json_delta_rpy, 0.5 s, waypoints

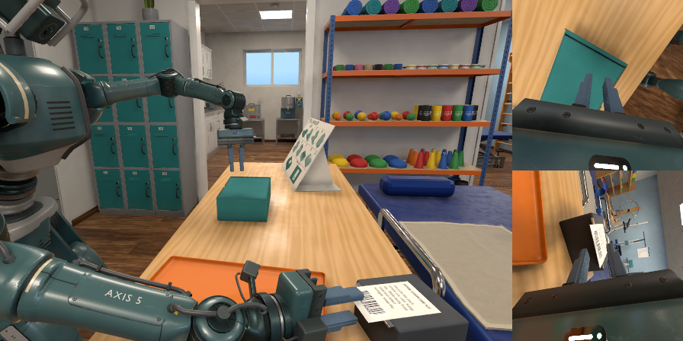R 652 -472 80, 96 24 -17, 17 0 99, 30. L 546 92 160, 1 -21 -98, -100 0 -1, 20. Base. Camera 453 -822 386, 16 96 -25, 99 -17 -1

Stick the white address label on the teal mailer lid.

{"right": {"position": {"x": 10.3, "y": 3.1, "z": -2.0}, "rotation": {"roll": 0.1, "pitch": -0.1, "yaw": 0.1}, "grip": 0.18}}
